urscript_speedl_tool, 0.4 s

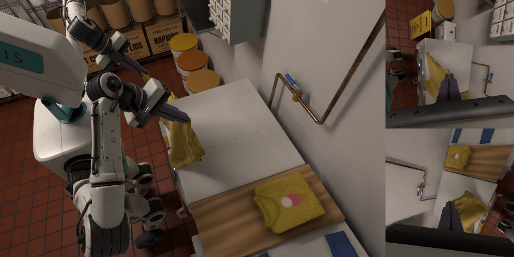R -92 541 422, 54 80 26, -72 60 -35, 3. L -260 581 688, 50 85 14, 75 -51 43, 3. Base. Camera 947, -9 82 57, 99 11 0

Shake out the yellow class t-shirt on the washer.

speedl(in_tool([-0.009, -0.047, 0.150, 0.03, 0.02, 0.04]), a=5) # right
rq_move(249) # right
speedl(in_tool([0.016, 0.032, 0.146, -0.02, 0.01, 0.06]), a=5) # left
rq_move(255) # left
set_base([0.000, 0.000, 0.000])
